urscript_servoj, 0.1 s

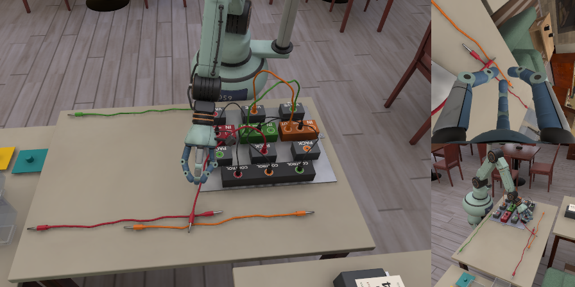R joints 11 24 122 -12 -21 62, 569 -94 146, 73 -7 -68, 33 -83 44, 19, tips 0 -18 147, 15 9 147, -15 9 146. Torso joints 283. Base. Camera 1067 -35 884, -65 -1 -76, -3 100 1
servoj([0.1836, 0.4193, 2.1302, -0.2162, -0.3626, 1.0830])
rq_move(220)
set_thumb([0.000, -0.018, 0.147])
set_index([0.015, 0.009, 0.147])
set_middle([-0.015, 0.009, 0.146])
set_torso([0.283])
set_base([0.000, 0.000, 0.0000])

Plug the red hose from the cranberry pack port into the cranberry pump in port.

servoj([0.2053, 0.5638, 2.1167, -0.1998, -0.5377, 1.1292])
rq_move(221)
set_thumb([0.000, -0.017, 0.147])
set_index([0.015, 0.009, 0.146])
set_middle([-0.016, 0.009, 0.147])
